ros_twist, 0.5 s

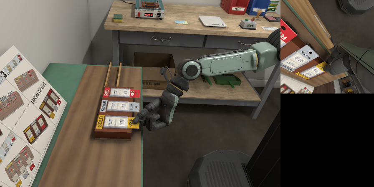R 639 166 59, 87 44 -24, -32 12 -94, 0, tips 19 50 149, 22 65 150, 8 53 82, -13 50 73. Base. Camera 635 721 613, 0 -80 -61, -100 -4 5

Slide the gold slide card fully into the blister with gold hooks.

twist: {linear: {x: 0.000, y: 0.000, z: 0.000}, angular: {x: 0.00, y: 0.00, z: 0.00}}
gripper: {position: 0.000}
thumb: {thumb_x: -0.002, thumb_y: -0.015, thumb_z: 0.000}
index: {index_x: -0.002, index_y: 0.012, index_z: 0.000}
middle: {middle_x: 0.000, middle_y: 0.000, middle_z: 0.003}
ring: {ring_x: 0.000, ring_y: -0.001, ring_z: 0.002}
cmd_vel: {linear: {x: 0.000, y: 0.000}, angular: {z: 0.000}}
